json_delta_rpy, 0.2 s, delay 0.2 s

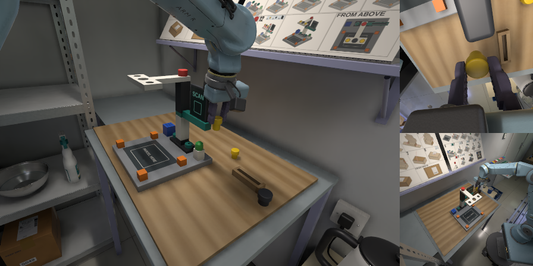R 501 -290 206, 12 12 -99, 71 -70 0, 25. Camera 43 -358 392, 87 19 -44, 24 -97 5

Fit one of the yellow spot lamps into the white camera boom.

{"arm": {"position": {"x": 0.2, "y": 1.7, "z": 49.8}, "rotation": {"roll": -0.1, "pitch": -0.1, "yaw": -1.4}, "grip": 0.00}}
